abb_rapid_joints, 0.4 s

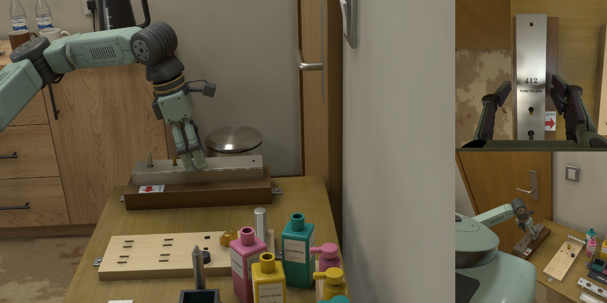R joints -72 99 73 120 82 88 -36, 674 63 91, 24 -6 -97, -24 -97 0, 74. Torso joints 552. Base. Camera 550 -1076 610, 15 90 -41, 98 -20 -8
MoveAbsJ [-72.5,99.2,72.9,119.8,81.5,88.5,-35.9], vmax, fine, tool0;
g_MoveTo 74.5;
Set_torso [552.0];
Set_base [0.0,0.0,0.0];

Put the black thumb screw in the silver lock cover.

MoveAbsJ [-66.0,106.4,70.1,117.1,75.0,91.6,-50.1], vmax, fine, tool0;
g_MoveTo 34.4;
Set_base [0.1,0.0,0.0];
